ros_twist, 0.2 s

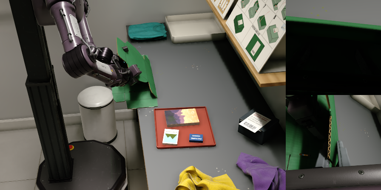R 343 -63 912, 37 80 -47, 79 -1 61, 14. L 360 71 818, 76 1 -65, 1 -100 0, 90. Base. Camera 277 -1600 1870, 5 82 -57, 100 -9 -4

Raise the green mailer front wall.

right_twist: {linear: {x: -0.020, y: 0.001, z: -0.017}, angular: {x: -0.06, y: -0.18, z: -0.01}}
right_gripper: {position: 0.013}
left_twist: {linear: {x: 0.000, y: 0.000, z: 0.000}, angular: {x: 0.00, y: 0.00, z: 0.00}}
left_gripper: {position: 0.090}
cmd_vel: {linear: {x: 0.000, y: 0.000}, angular: {z: 0.00}}
